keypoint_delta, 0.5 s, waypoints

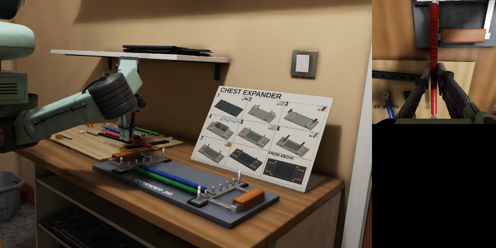R -196 277 1191, 0 100 1, -68 1 -73, 15. Base. Camera 354, 1 19 98, 100 -5 0

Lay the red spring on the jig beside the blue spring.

R602487330492499492504499504 B500500500
